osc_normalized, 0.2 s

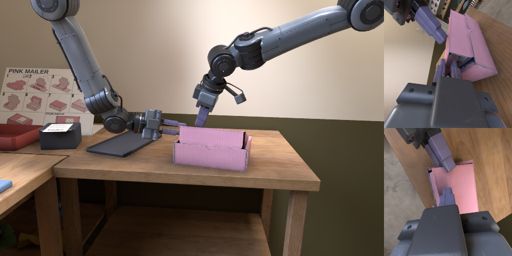R 226 82 934, 29 33 -90, 95 -2 30, 0. L 244 149 901, 40 -90 -16, -32 3 -95, 16. Base. Camera -635 -127 1130, 94 26 -24, 27 -96 2

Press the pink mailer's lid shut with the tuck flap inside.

[-0.001, -0.003, -0.026, -0.035, 0.065, 0.025, 1.00, -0.059, 0.147, 0.005, 0.000, 0.000, 0.000, 0.67, 0.000, 0.000, 0.000]
